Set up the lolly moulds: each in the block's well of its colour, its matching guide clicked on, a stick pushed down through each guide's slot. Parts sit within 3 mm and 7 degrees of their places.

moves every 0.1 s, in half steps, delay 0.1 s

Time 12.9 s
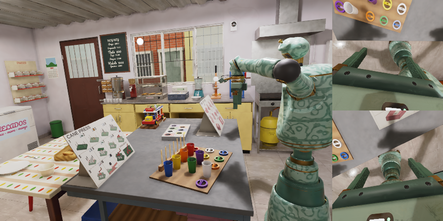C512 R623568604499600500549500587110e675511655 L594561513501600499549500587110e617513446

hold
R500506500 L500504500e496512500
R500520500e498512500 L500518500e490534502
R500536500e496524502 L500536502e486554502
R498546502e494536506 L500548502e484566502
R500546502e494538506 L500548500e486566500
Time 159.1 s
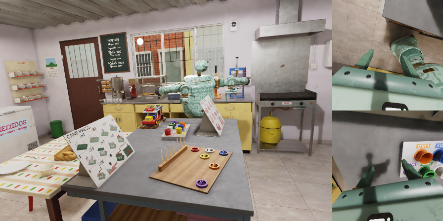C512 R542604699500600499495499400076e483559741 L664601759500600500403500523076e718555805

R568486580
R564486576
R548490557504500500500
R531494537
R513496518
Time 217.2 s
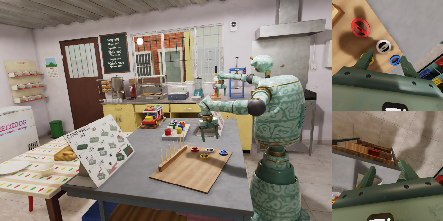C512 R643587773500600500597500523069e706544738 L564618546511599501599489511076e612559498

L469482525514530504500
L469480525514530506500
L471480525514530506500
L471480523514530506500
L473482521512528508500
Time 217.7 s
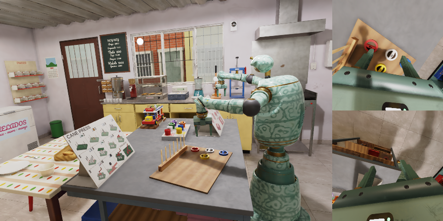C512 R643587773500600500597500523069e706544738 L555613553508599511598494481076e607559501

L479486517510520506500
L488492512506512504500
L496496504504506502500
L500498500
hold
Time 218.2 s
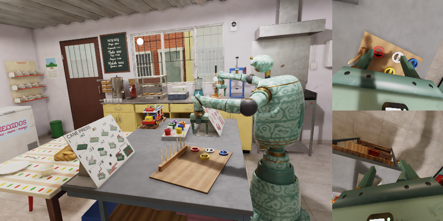C512 R643587773500600500597500523069e706544738 L551610556506598517594500467076e604559503

hold
L512506490e510508490
L527514479498502500500e527512481
L547526461500504502500e549514469
L564536448500506502500e569516462
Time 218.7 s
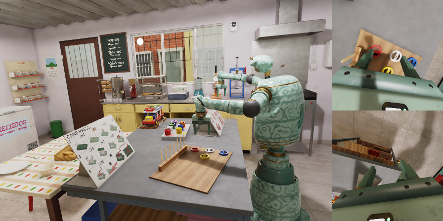C512 R643587773500600500597500524069e706544738 L555612553506598516594500466076e607560501

L574540442500506500500e581518462
L576542440500506500500e589520467
L574542440498506500500e591522473
L570538444
L553528458500504500500
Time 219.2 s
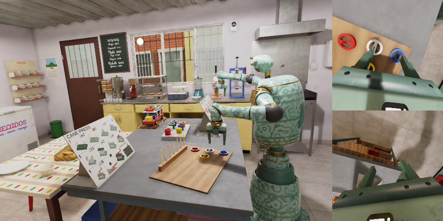C512 R643587773500600500597500523069e706544738 L576624538506599516592501460076e631566491

L533518473
L516508488
L504502496
hold
hold
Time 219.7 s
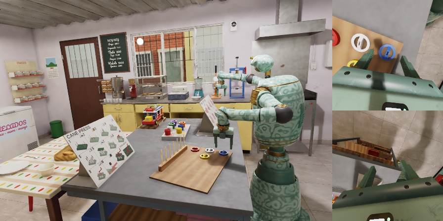C512 R643587773500600500597500523069e706544738 L582627533506599516591501459076e641567490

L500506500
L500516500
L502530500e498520504
L502538500
L500532500
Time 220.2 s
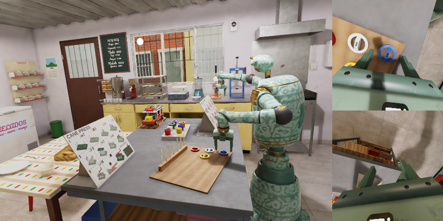C512 R643587773500600500597500523069e706544738 L582632533507599516591500459076e641569490

L500520500
L500510500
hold
hold
L502498500500500500466
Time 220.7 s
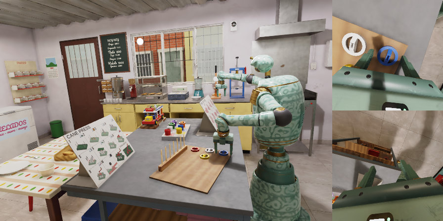C512 R643587773500600500597500523069e706544738 L582636533506599516591501459076e641571490

hold
hold
L500500498
hold
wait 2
L500484500
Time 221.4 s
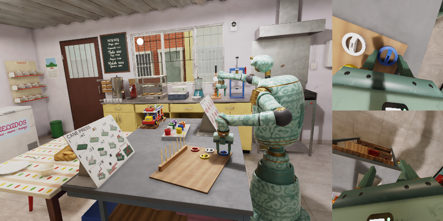C512 R643587773500600500597500523069e706544738 L582636533507599516591501459053e641571490

L500464504
L491442520502498500500e486484500
L483428540504498498500e464476503
L470438565506496498500e440478508
L460456585508494498500
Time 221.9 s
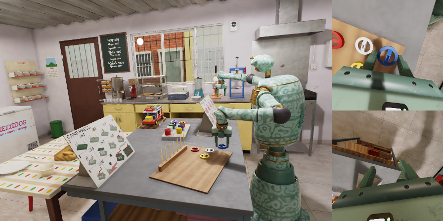C512 R644587773500600500597500523069e706544738 L580625537506598517592501460053e637567490

L453466593510492498500
L455470593510492498500
L455468595510492498500
L455468595510492498500
L455470595512492498500
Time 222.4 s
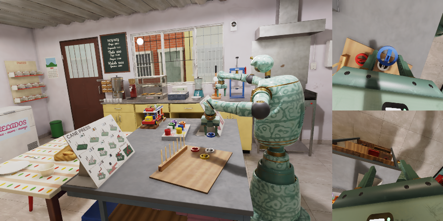C512 R643587773500600500597500523069e706544738 L567615562507597525594502467053e614561497

L453470593512492500500
L453468593510492500500
L455468593510492498500
L455468593510492498500
L453468593510492498500e442478566
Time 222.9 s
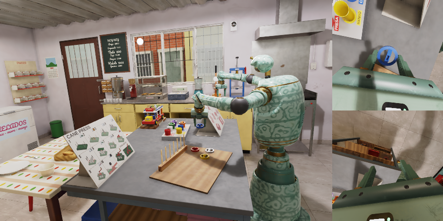C512 R643587773500600500597500523069e706544738 L554607588507594534596503474053e594558511

L453468593510492498500e446474572
L453468593510492498500e454478573
L453470593510492498500e460484573
L453470593510494498500e462484581
L453470593510492498500e468486583
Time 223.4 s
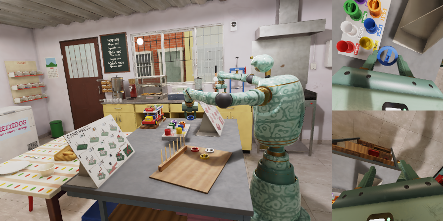C512 R643587773500600500597500523069e706544738 L541598614507590543598502481053e579552532

L453474591510492498500e476490581
L455496589510492500500e480500581
L458524581510492500500e482516580
L468560555506496500500e488530558
L481580527504498500500e495536530
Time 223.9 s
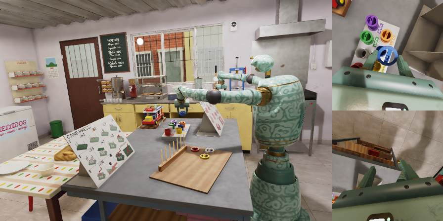C512 R643587773500600500597500523069e706544738 L529596639506586551599500487053e571551556

L492570508
L496548498
L498524496
hold
hold
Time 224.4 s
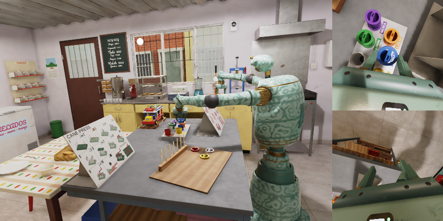C512 R643587773500600500597500523069e706544738 L526612643506585552599500488053e571559560

hold
hold
L498508496
L496516492502498500500
L494520492
L494520492
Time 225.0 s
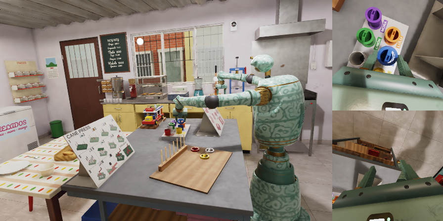C512 R643587773500600500597500523069e706544738 L525614642505585552599501489053e571560559

L498524496
L500528500
L502520504498500502500
L502506508494500502500
L504500508482500501500
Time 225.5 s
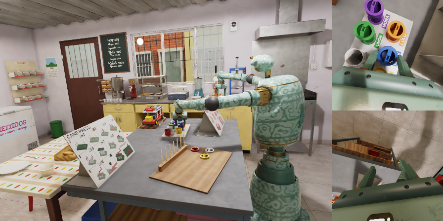C512 R643587773500600500597500523069e706544738 L525620641505585552599501489053e571563560

L502500506472500503500
L502502504466500505500
L502504502464500507500
L500508500468498505500
L500514498476498503500
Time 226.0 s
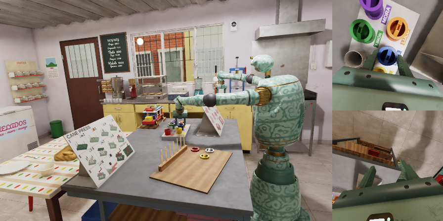C512 R643587773500600500597500523069e706544738 L525621643502596529599501489053e570558573

L500524496486500502500
L500532496
L500534496e502506502
Le500506502
hold
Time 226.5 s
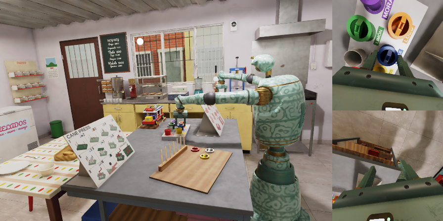C512 R644587772500600500597500523069e706544738 L525623642500598518599502490054e571557579

hold
L502534498
L500538498
L500538498
hold
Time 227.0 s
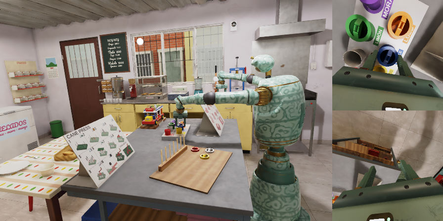C512 R644587772500600500597500524069e706544738 L525623642500598519599502489053e571558579

hold
L500518498498500500500
L500502498500500500516
L500500498
hold
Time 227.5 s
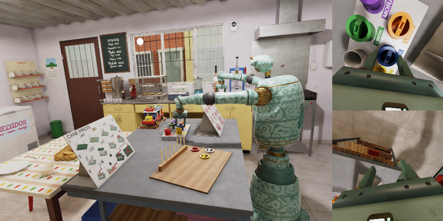C512 R643587773500600500597500523069e706544738 L525623642500598519599502489053e571557578

L502500498
hold
hold
L500496500
L502482500
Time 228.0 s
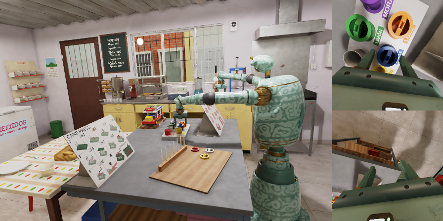C512 R643587773500600500597500523069e706544738 L525623642500598519599502489069e571557578

L502466494500500500507
L507458470
L514460444498498500500
L518480416496498500500
L521502399494500500500
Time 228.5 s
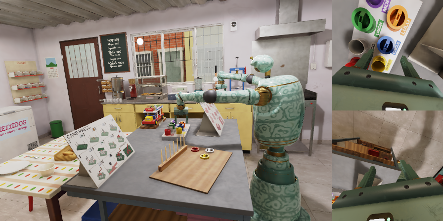C512 R643587773500600500597500524069e706544738 L527615634500598518599502490076e570553570

L523512393e511498398
L523514391496500498500e519498401
L523514391494498498500
L523514391492498500500
L523514391494500500500
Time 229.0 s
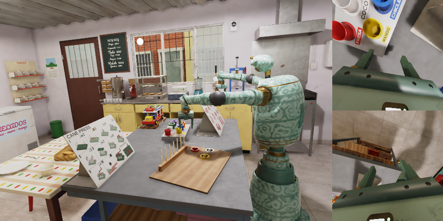C512 R643587773500600500597500523069e706544738 L533618605500599513600502491076e575552542

L523514391494500500500
L523514391494500498500
L525514391494500498500
L525514391494498500500
L523514391494498500500
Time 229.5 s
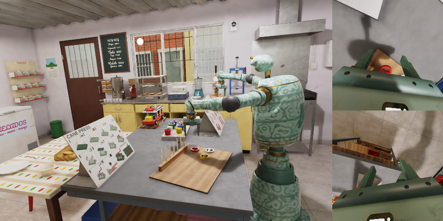C512 R643587773500600500597500523069e706544738 L540621575500600509600501491076e587556519

L523514391494500500500
L523514391494500500500
L523514393494498500500e563522454
L523514393494498500500e563524458
L523514395494500500500
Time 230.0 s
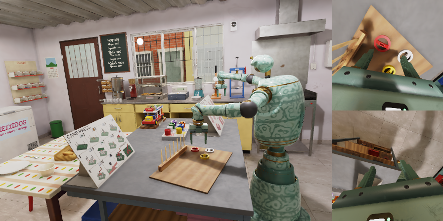C512 R643587773500600500597500523069e706544738 L547625545499600504600501492076e604562503

L521512401494500500500
L516508426
L511506452
L505502476
L500500494498500500500
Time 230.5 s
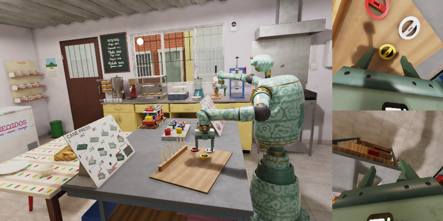C512 R643587773500600500597500523069e706544738 L552628525499600501600501492076e617565496

hold
hold
L502506500
L502516500
L500530502e496508504
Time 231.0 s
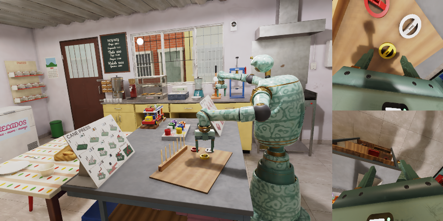C512 R643587773500600500597500523069e706544738 L552629525500600500600500492076e617565496

L498540500e496512504
L498534500
L500522500
L502510500
hold
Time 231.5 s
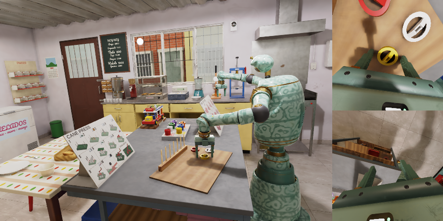C512 R643587773500600500597500523069e706544738 L552637525500600500600500492076e616567496

hold
L500498500500500500466
hold
hold
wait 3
L502482500
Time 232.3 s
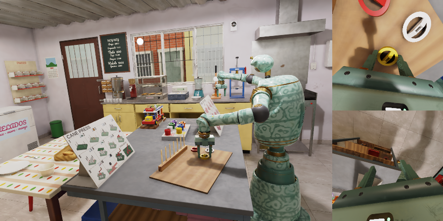C512 R643587773500600500597500523069e706544738 L552637525500600500600500492054e616567496

L502462502
L498434514502498500500
L491416530504496500500
L484422558506494500500
L478440581508494500500
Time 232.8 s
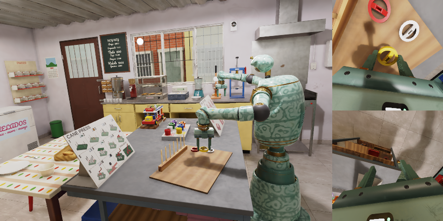C512 R643587773500600500597500523069e706544738 L551624529499600502600501494054e616564496

L471460599510492500500
L469478607512490500500
L467486607514490502500
L467486607514492502500
L469486607514492502500
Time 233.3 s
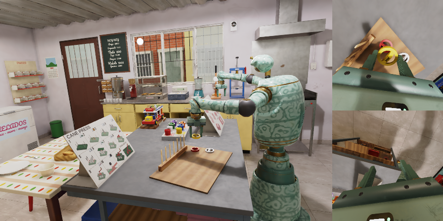C512 R643587773500600500597500523069e706544738 L542614555497599511600502503054e601559505

L469488607514490502500
L467486607514490500500e446482556
L467486607514490500500e450478563
L467484607514490502500
L467486607514490502500
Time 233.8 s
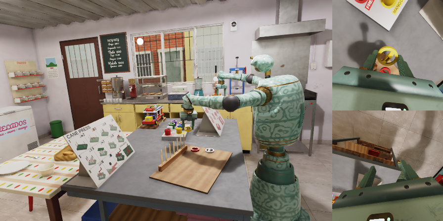C512 R643587773500600500597500523069e706544738 L533611585496597522599502512054e585555521

L467486607514490500500
L467488605514492500500
L469494601512492502500
L471502593512492502500
L482516560508494500500e487502548
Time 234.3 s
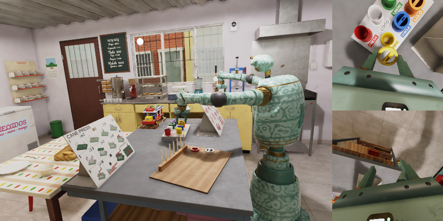C512 R643587773500600500597500523069e706544738 L523608614493594533598500520054e575553542

L491528524
L496520502
L500506496502500502500
hold
hold
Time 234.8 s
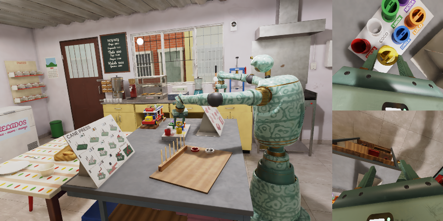C512 R643587773500600500597500524069e706544738 L521613622492593537597500523054e573554548

L500514498
L498530498
L500534500
L500530500
L500518504498500500500
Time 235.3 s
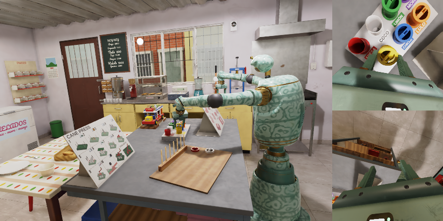C512 R643587773500600500597500523069e706544738 L520618622492593537597500523054e573556549

L500506510494500500500
L500502510482500497500
L500502506470500495500
L500502502466500493500
L500502502466500493500
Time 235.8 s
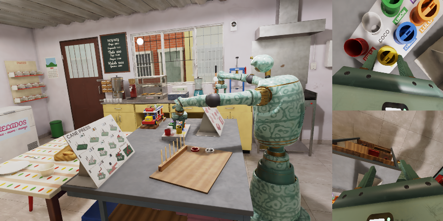C512 R643587773500600500597500523069e706544738 L520621624494597524597500523054e571556557

L502508498468500493500
L504514496474500495500
L502528496486500498500
L502536498
L502538496
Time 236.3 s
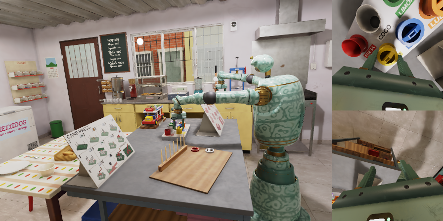C512 R644587773500600500597500524069e706544738 L520623623499600500597501523054e571555573

hold
hold
hold
L500514498
L500504500498500500515
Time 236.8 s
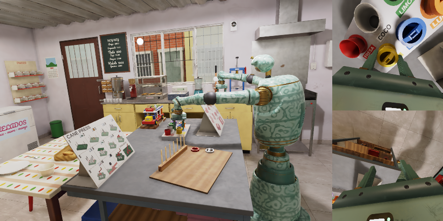C512 R644587773500600500597500523069e706544738 L520624623499600500597501523054e571556573

L500502500
L500498500
hold
L500494498
L500482500
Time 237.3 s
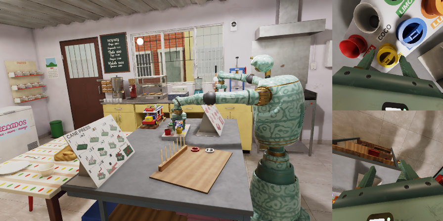C512 R644587773500600500597500523069e706544738 L520625623499600499597501523069e571556573

L502466496e500476492
L513452480502498500500e499468466
L521450459504496502507e502464430
L534474433506494502500
L545504413508494502500
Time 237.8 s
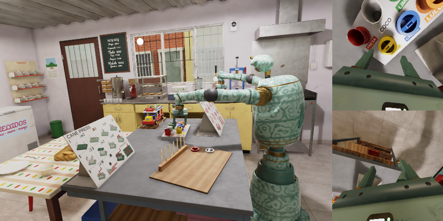C512 R643587773500600500597500523069e706544738 L523615617497600501597502525076e571550565

L549516405510494502500
L551518405510492502500
L551518405508492500500
L549516405508494500500
L549518405508494502500
